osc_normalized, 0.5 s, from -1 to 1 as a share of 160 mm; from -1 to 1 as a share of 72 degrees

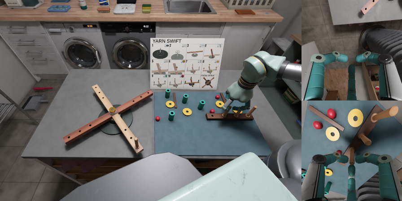R 319 -528 92, 0 0 -100, -93 37 0, 19, tips 0 -18 132, 15 9 131, -15 8 132. L 381 318 295, 0 0 -100, 3 -100 0, 22, tips 0 19 133, 17 -10 133, -16 -10 133. Base. Head -24 50. Camera 95 -32 628, 59 -26 -77, -40 -92 0

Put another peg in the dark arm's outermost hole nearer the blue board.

[0.005, -0.002, -0.220, 0.000, 0.000, 0.000, 0.71, 0.000, 0.000, 0.000, 0.000, 0.000, 0.000, 0.000, 0.000, 0.000, 0.000, 0.000, 0.000, 0.000, 0.000, 0.000, 0.69, 0.000, 0.000, 0.000, 0.000, 0.000, 0.000, 0.000, 0.000, 0.000, 0.000, 0.000, 0.000, 0.000, 0.000]
